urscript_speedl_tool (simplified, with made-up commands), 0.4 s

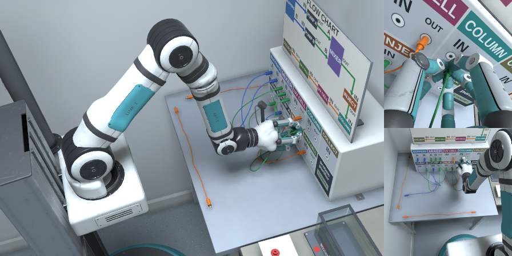R 233 1006 917, 94 22 27, 20 30 -93, 7, tips 0 -12 143, 12 -4 143, 6 9 142, -6 9 142, -11 -4 142. Camera 1170, -7 72 69, 99 10 0

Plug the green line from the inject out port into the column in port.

speedl(in_tool([0.006, -0.003, 0.027, 0.01, -0.09, 0.00]), a=5)
rq_move(255)
set_thumb([0.000, 0.000, 0.000])
set_index([0.000, 0.000, 0.000])
set_middle([0.000, 0.000, 0.000])
set_ring([0.000, 0.000, 0.000])
set_little([0.000, 0.000, 0.000])
